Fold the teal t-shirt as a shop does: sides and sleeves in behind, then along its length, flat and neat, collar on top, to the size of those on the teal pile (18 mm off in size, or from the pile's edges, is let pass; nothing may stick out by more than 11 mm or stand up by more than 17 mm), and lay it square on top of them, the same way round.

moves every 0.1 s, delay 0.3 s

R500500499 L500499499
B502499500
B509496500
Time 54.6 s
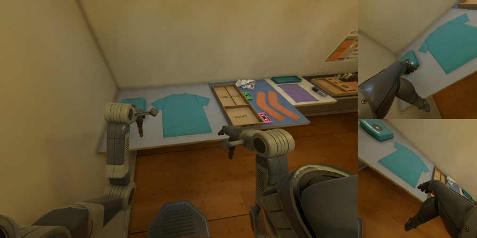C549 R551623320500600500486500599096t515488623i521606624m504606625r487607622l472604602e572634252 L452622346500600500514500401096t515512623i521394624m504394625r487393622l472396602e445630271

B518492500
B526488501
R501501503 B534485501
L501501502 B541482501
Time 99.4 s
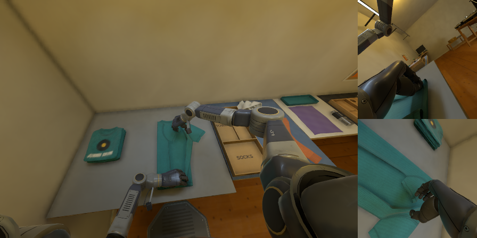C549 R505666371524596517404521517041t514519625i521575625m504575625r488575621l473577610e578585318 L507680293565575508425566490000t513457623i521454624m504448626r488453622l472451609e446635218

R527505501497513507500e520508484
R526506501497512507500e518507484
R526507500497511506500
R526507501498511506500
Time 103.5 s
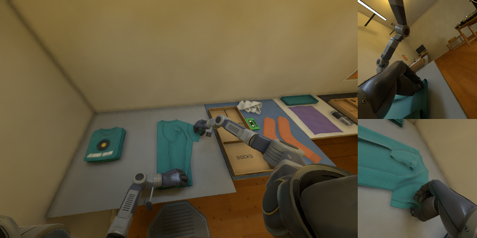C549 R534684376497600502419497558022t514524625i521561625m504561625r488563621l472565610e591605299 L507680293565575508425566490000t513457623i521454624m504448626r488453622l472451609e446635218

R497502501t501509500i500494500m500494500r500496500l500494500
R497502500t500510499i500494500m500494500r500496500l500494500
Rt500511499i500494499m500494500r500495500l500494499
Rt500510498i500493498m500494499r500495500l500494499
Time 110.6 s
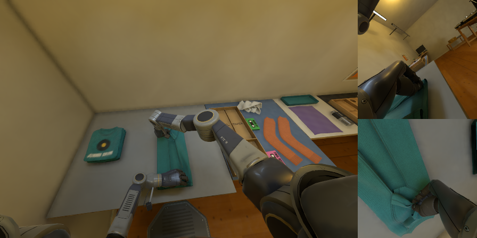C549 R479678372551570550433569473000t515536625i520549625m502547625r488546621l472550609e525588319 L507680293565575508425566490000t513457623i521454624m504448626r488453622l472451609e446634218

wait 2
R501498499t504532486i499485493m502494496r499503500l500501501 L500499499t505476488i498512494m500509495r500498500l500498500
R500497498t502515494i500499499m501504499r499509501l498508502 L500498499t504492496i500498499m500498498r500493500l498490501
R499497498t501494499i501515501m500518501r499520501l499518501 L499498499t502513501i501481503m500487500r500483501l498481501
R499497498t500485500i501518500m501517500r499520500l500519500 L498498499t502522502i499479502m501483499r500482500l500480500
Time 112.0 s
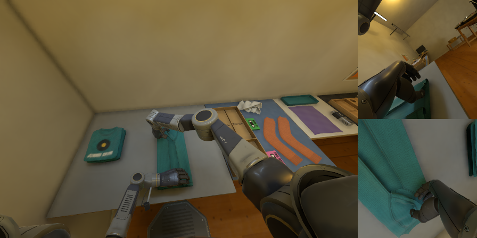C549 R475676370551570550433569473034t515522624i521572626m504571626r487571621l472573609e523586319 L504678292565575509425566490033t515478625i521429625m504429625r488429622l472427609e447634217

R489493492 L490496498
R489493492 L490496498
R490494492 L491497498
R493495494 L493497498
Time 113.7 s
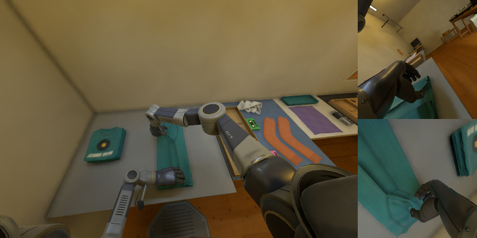C549 R475668370544578544425559471033t515523624i521571626m504571625r487571621l472573609e533582323 L499673292548588506413548489033t515477625i521429625m504429625r488428622l472427609e446633214

R519498507496502507500 L509497502499500514500
R518499506496502507500 L510498501498500514500
R517499505496502508500 L510499501498500515500
R516502503496502508500 L510500502499500514500
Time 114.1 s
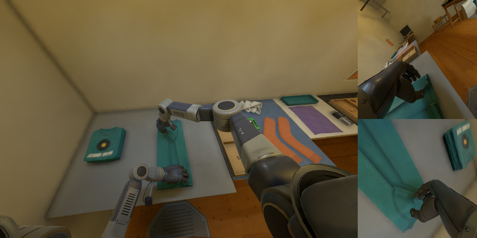C549 R484667374537585538418549470033t515523624i521571626m504571625r487571621l472573609e544582325 L502672293527596503405527488033t515477625i521429625m504429625r488428622l472427609e444635218

R516505503496502507500 L510502502499500513500
R515509502495502507500 L509504501498500513500
R514512502495502507500 L509506501498500514500
R511514501496502507500 L508507500499500514500
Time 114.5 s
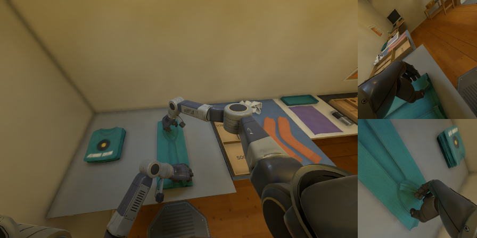C549 R490668376528591531412537470033t515523624i521571626m504571625r487571621l472573609e553586324 L505673294506600501401506487033t515477625i521429625m504429625r488428622l472427609e442636227

R508513501496502506500 L506507500499500512500
R503511500498501504500 L503507500499500507500
R499510498 L500508499
R497507497 L498507498
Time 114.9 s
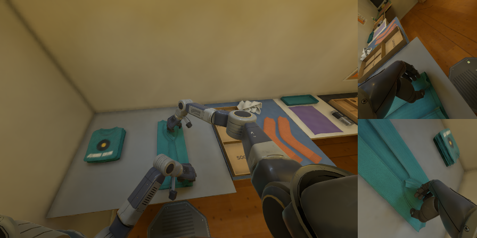C549 R495674376519595524408525471033t515523624i521571626m504571625r487571621l472573609e556592321 L508676295485599498402485487033t515477625i521429625m504429625r488428622l472427609e443637237

R497505497 L497506498
R494502496 L495504498
R491499494 L493501498
R488498491e495496503 L489500498
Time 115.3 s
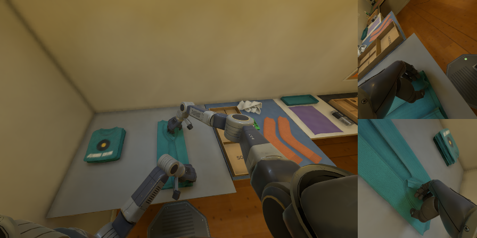C549 R494678376517596524407524471033t515523624i521571626m504571625r487571621l472573609e555594320 L507679295483599497402483487033t515477625i521429625m504429625r488428622l472427609e443637237

R486498489 L486500498
R484497489 L486499497
R483498489 L487500497
R484500489 L490502498
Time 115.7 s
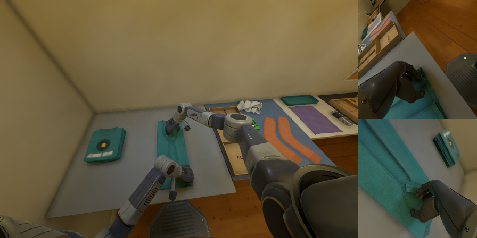C549 R489678373518596524407524471033t515523624i521571626m504571625r487571621l472573609e553593321 L503680294483599498402483487033t515477625i521429625m504429625r488428622l472427609e442637233

R484501488 L493504498
R485501489 L495504499
R487501491 L496504499
R491501493 L498501499
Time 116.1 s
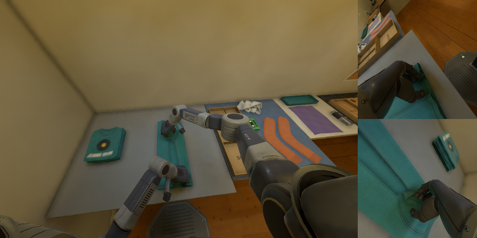C549 R482678368518596524407524471033t515523624i521571626m504571625r487571621l472573609e550594321 L498681294483599498402483487033t515477625i521429625m504429625r488428622l472427609e442637230

R494500494 L499497499
R496499496 L500494499
R497498497 L500493499
R498494497 L499491499
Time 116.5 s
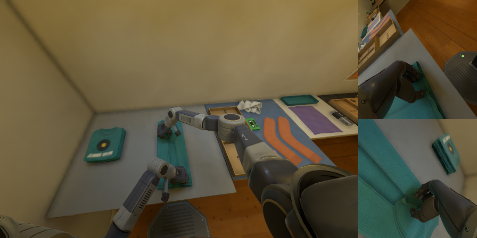C549 R478678366518596524407524471033t515523624i521571626m504571625r487571621l472573609e548594321 L497681294483599498402483487033t515477625i521429625m504429625r488428622l472427609e442637229

R498490496 L498488499
R499485496 L496485498
R499480497e506487505 L494482497
R499474497 L492479497
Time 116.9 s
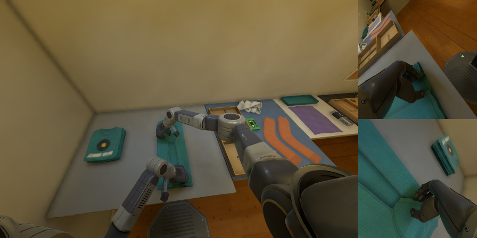C549 R476676364518596524408524471033t515523624i521571626m504571625r487571621l472573609e549593321 L497677293483599498402483487033t515477625i521429625m504429625r488428622l472427609e442637229

R500473497 L491479497
R500482497 L494487498
L498495499
L500499499
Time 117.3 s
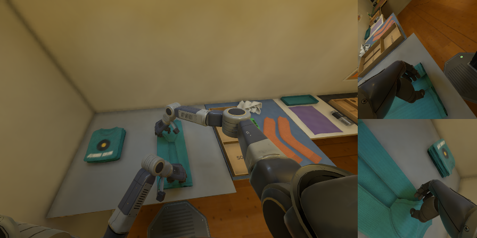C549 R476666363518596524407524471033t515523624i521571626m504571625r487571621l472573609e552587323 L493669293483599498402483487033t515477625i521429625m504429625r488428622l472427609e443637229

hold
hold
hold
hold
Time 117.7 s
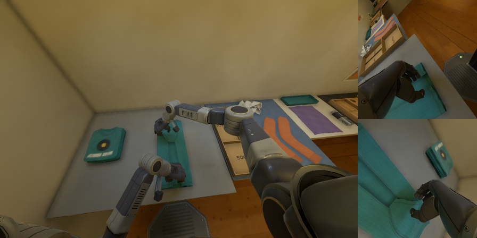C549 R476665363518596524407524471033t515523624i521571626m504571625r487571621l472573609e553587324 L493667292483599498402483487033t515477625i521429625m504429625r488428622l472427609e443637229

Re499513496
Re499522492
Re498523490
Re496521490
R500499499e494521490
Re493520490
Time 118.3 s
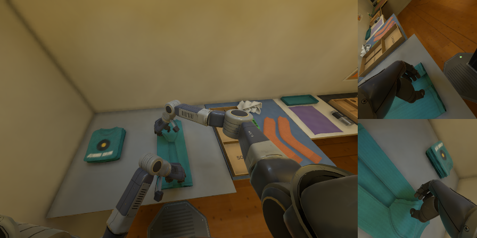C549 R476665363517596523407524471033t515523624i521571626m504571625r487571621l472573609e553594321 L493667292483599498402483487033t515477625i521429625m504429625r488428622l472427609e443637229

Re492519489
Re490518489
Re489516489
Re488515489
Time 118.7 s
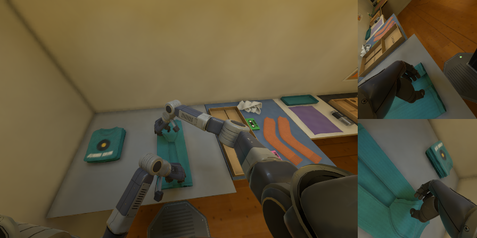C549 R476664363517596523407524471033t515523624i521571626m504571625r487571621l472573609e551603316 L493667292483599498402483487033t515477625i521429625m504429625r488428622l472427609e443637229

Re487514489
Re487513489
Re486511489
R503498497500501500500t500498500i500502499m500502500r500502500l500502500e492511489 L499499499501499500500t500502500i500498500m500498500r500498500l500497500
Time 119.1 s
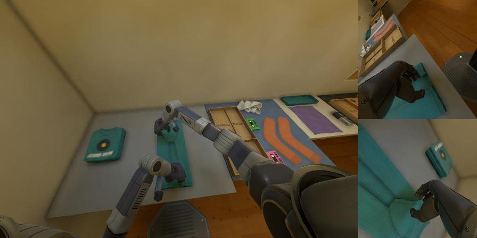C549 R476665363517596523407524471033t515523624i521571626m504571625r487571621l472573609e546610310 L493667292483599498402483487033t515477625i521429625m504429625r488428622l472427609e443637229

R510496493500504502500i500502499e505513488 L495498499501496499500
R516494490499507503500i500502500 L492498499501493499500m500498500
R519494488499509504500 L492498499501492498500
R521494487499509504500 L491498499501492498500
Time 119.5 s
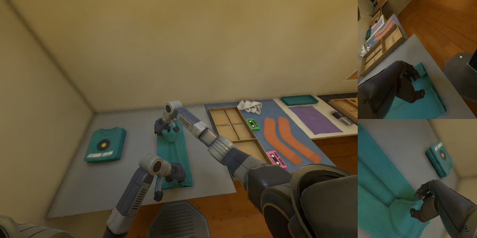C549 R477664363517596523407523472035t515522624i521572625m504572625r487572621l472574609e544616305 L492667292483599498402483486035t515478624i521428625m504428625r488427622l472425609e443636228

R522494486499509504500 L490498499501492498500
R522495486498510504500 L490498499501491498500
R522496484498511504500 L490498499501490497500
R522496483498511504500 L489498499501490497500
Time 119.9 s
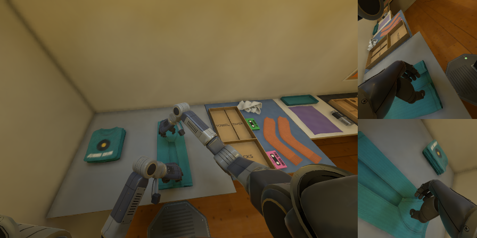C549 R485662358514597520403517484037t515521624i521573625m504573625r487573621l472575609e552623297 L488666292487599497404486474037t515479624i521427625m504427625r488427622l472424609e443635222

R521497482498511504500 L489499499502490498500
R520497482499511505500 L490499499502489498500
R520497480499512505500 L491499498501489497500
R518498479498512505500 L492499498501489497500
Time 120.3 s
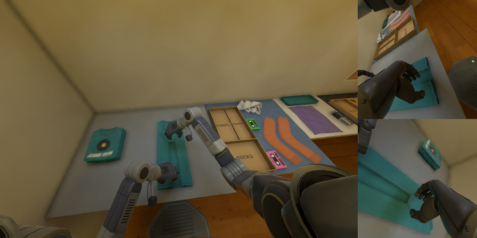C549 R495660351510598515401510500037t515521624i521573625m504573625r487573621l472575609e557630284 L484666292491600497409491460037t515479624i521427625m504427625r488427622l472424609e443633215

R515499479498512505500 L492500499502489497500
R513500478498513505500 L493500499502489497500
R510500477498513505500 L495500498501488497500
R507500476498513505500 L496500498501488497500
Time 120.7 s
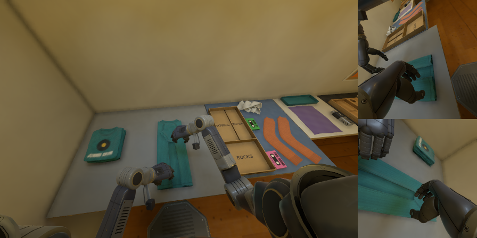C549 R503659342504599512402502519037t515521624i521573625m504573625r487573621l472575609e556635268 L480666292496600498417496445037t515479624i521427625m504427625r488427622l472424609e445631207

R505501475498513504500 L498500499501489497500
R504502475498513503500 L498501499501489497500
R503504475498513503500 L498502499501488498500
R503506475498514503500 L498504498501488498500
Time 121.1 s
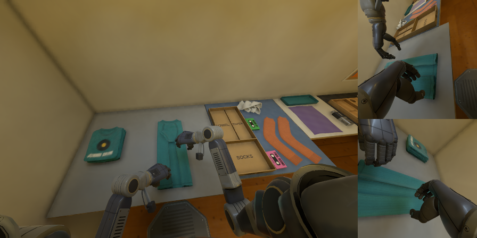C549 R507659332498600508408495538037t515521624i521573625m504573625r487573621l472575609e551637250 L478666292501600500428501431037t515479624i521427625m504427625r488427622l472424609e446627201

R503507475498514503500 L499505498501489497500e509491486
R503508476498513503500 L499506498501489497500
R503510476498512503500 L499506499501489498500
R503511476499512503500 L499506499501490498500
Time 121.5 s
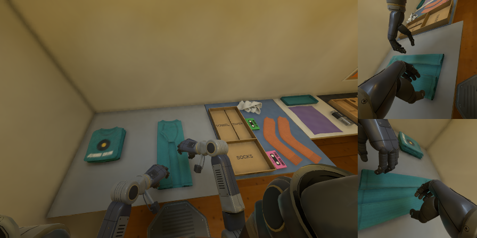C549 R508662321495600506418492557037t515521624i521573625m504573625r487573621l472575609e544634231 L477667292505600502442504419037t515479624i521427625m504427625r488427622l472424609e449623195

R502511477499512502500 L499507498501490497500
R502512477498511502500e497479468 L499507498501491497500
R501512478498511503500e506480471 L500507499501491498500
R502512480499510503500e505480473 L500507499501491498500
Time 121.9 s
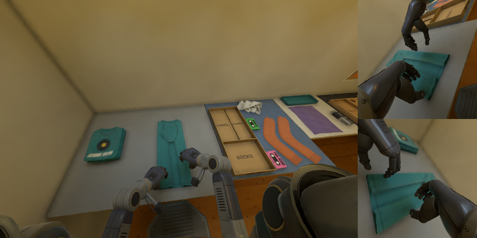C548 R510666311491599505431490572037t515521624i521573625m504573625r487573621l472575609e536625214 L477670292508600504456507411037t515479624i521427625m504427625r488427622l472424609e453619191

R502512481499509502500e498479477 L500507499500492498500
R501511482499509502500e494479480 L500507499500493499500
R501511483499509502500e494481483 L499506499501493499500
R501509487499506501500e496486488 L500504499501494498500
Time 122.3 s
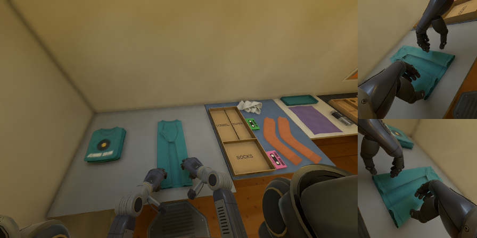C548 R510671302488599505444489582037t515521624i521573625m504573625r487573621l472575609e538616202 L477673292511599506469510405037t515479624i521427625m504427625r488427622l472424609e456616188

R500504493499503500500e498493495
Re499498499
hold
hold
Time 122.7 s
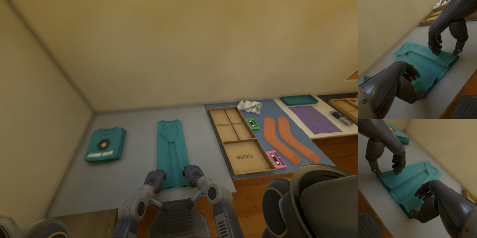C548 R511676296486599505453489588037t515521624i521573625m504573625r487573621l472575609e536610197 L477675292513599508478511403037t515479624i521427625m504427625r488427622l472424609e460614187

hold
hold
R499500501 L499501501
hold
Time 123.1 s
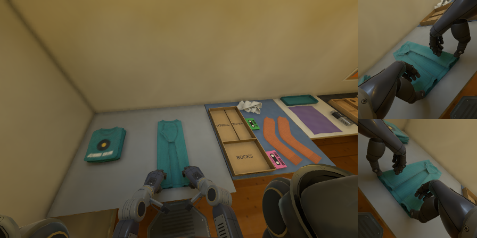C548 R511676295486599504454490588037t515521624i521573625m504573625r487573621l472575609e536610197 L477675291513599508478511403037t515479624i521427625m504427625r488427622l472424609e460614187

R500501501 L499500500
hold
hold
R500504499 L500504500
R501508499 L500508500
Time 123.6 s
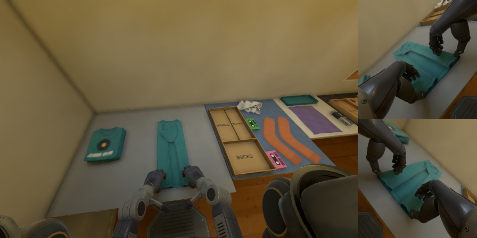C548 R510676296486599504454490588037t515521624i521573625m504573625r487573621l472575609e536610197 L476676292513599508478511403037t515479624i521427625m504427625r488427622l472424609e459615187

R501510499 L500510499
R500511499 L500512499
R500511499 L500512500
R500511500 L500511500
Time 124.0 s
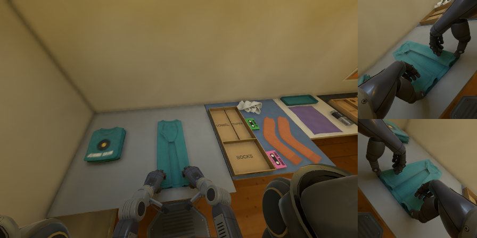C548 R511678295486599504454490588037t515521624i521573625m504573625r487573621l472575609e537611198 L476678292513599508478511403037t515479624i521427625m504427625r488427622l472424609e459615187

R500509500 L501509500
R500507500 L501507500
L500504500
R500504499
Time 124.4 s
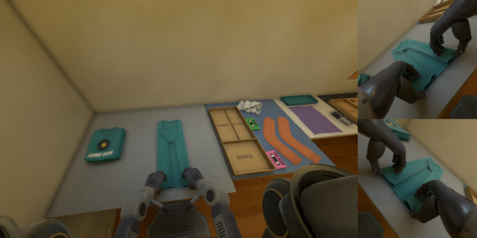C548 R510683295486599504454490588037t515521624i521573625m504573625r487573621l472575609e538612199 L476683292513599508478511403037t515479624i521427625m504427625r488427622l472424609e457616188

R500504500
Rt500498501
Rt500502501i500496500m500497500r500496500l500495500 Lt500496500i500504500m500504500r500504500l500505500
R499504501t500503501i500495500m500496500 L501504501t500495500i500505500m500505500r500505500l500506500
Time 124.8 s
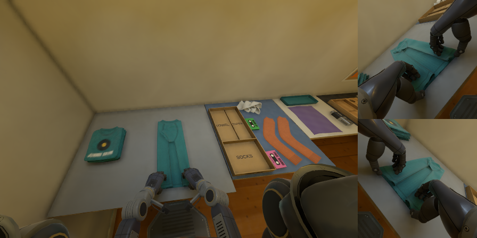C548 R511684296486599504454490588036t515522624i521573625m504573625r487573621l472575609e538612199 L476684292513599508478511403037t515479624i521427625m504427625r488427622l472424609e457616189

R499504502i500495500m500496500r500496500l501494500 L501504502i500505500m500505500r500505500l500506500
R499504504t500504500i500495500m500496500r500496500l501495500 L501504504i500505500m500505500r500505500l500505500
R498504504t500505500i500495500m500496500r500496500l500495500 L501504505t500495500i500505500m500505500r500505500l500505500
R498504504i500495500m500496500r500496500l500495500 L500504504t500495500i500506500m500505500r500505500l500505500
R499504504t500504500i500495500m500496500r500496500l500495500 L500504503t500499500i500506500m500505500r500505500l500505500
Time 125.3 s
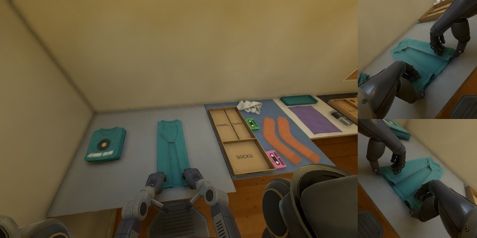C548 R510683296487599504454490588030t515523625i521568625m504569625r487569621l472569609e538613200 L476684293513599508478511403031t515478624i521432626m504431625r488432622l472430609e458617190

R499504504t499505500i500495500m500496500r500496500l500495500 L500504504i500506500m500505500r500505500l500505500
R498504503i500495500m500496501r500496500l500495500 L500504504i500506500m500505500r500505500l501505500
R498504503t499505500i500494500m500496501r500496500l500495500 L500505504t500499500i500506500m500505500r500505500l501505500
R498504504t500505500i500494500m500495500r500496500l500495500 L500505504i500506500m500505500r500505500l500505500
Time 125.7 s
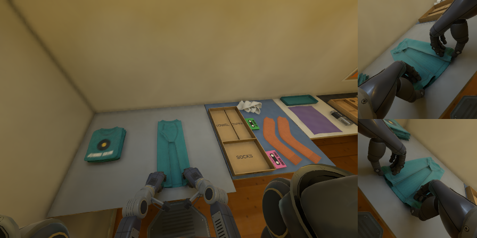C548 R510684298486599504454490588021t516527624i521562626m504564625r487564621l472563609e537614201 L477683294513599508478511403024t515477625i521439626m504437625r488438622l472437609e458618191

R499504504t500505500i500494500m500495500r500496500l500495500 L500505504i500507500m500505500r500506500l500504500
R499504503t500505500i500493499m500495500r500496500l500495500 L500505504i500507499m500505500r500506500l500504500
Rt499502500i500493499m500495500r500496500l500495500 Li500506499m500505500r500506500l500505500
R500504501t499501499i500493498m500495500r500496500l500495500 Lm500505500r500506500l500505500
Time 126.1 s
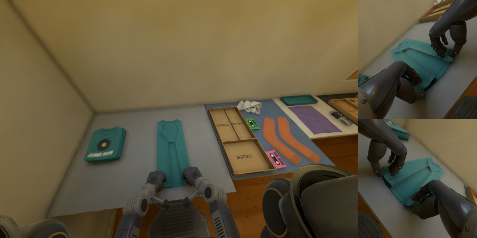C548 R509684299486599505454489588010t516532625i521556626m504559625r487559621l472556609e537615202 L477683295513599508478511403021t516480625i521446626m504443626r488444622l472443609e458619192

Rm500495499r500496500 Lm500505500l500505500
Rm500494500r500495500l501498500 Lm500505500
Rt500510498i499497499m500499499r500493500 Lt500487498i499503499m500501499r500501499
Rt501522493i499491496m500496497 Lt501474494i499508496m500504497
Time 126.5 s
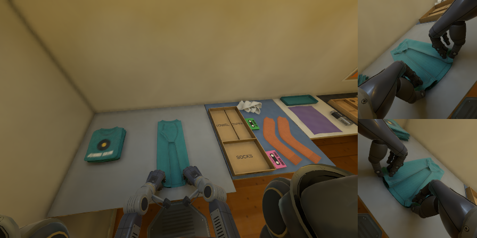C548 R509683299486599505454489588006t516531625i521550625m504554626r487555621l472550609e537615202 L477683296513599508478511403014t516480625i521454624m504449625r487451622l472449609e458619192

Rt503532487i498485493m500494496 Lt502465488i498513493m500507496
Rt503533485i498484492m500493496 Lt502469488i498514493
Rr501495498 Lt502470488m501507497
Ri498483492
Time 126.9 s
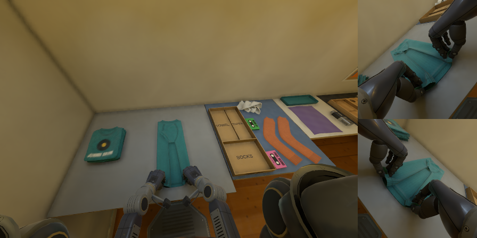C548 R509683299486599505454489588002t516534624i522549625m504552624r487549622l473549609e537615202 L477684296513599509478511403002t516471624i522455624m504452624r487453621l472451609e458619192

Rt503531486i499482492m501493497 Lt502470488i498516492m502508497
Rr501496498
Rt503532486
Ri499481491m500492497e506502501 Lt502470487m499508496
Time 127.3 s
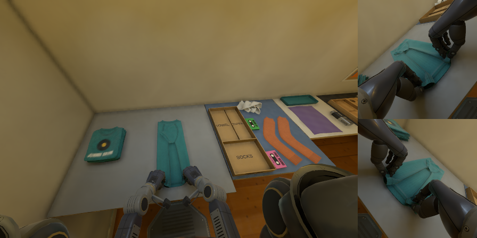C548 R509683299486599505454489588001t516535624i521550625m504552624r487547622l473549609e537615202 L477684296513599509478512403000t516469624i521454624m504453624r487453621l472452609e458619192

Re513504501
Re516504501
R501500501t503532485 L501500500
R500494502m501492496 L500494501498500500500
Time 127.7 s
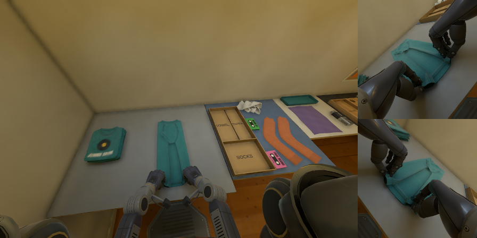C548 R509683299486599505454489588000t516536624i520550626m504551625r487547621l473549609e540616202 L477684296513599509478512403000t517468624i521454624m507453624r487453621l472452609e458619192

R499487506498501501500i498480491 L500486505497499499500
R499480509497502501500 L499480509497499499500
R499475513496502501500 L497475513497498499500
R498473515495502501500t503533485e501515517 L498472515496498498500
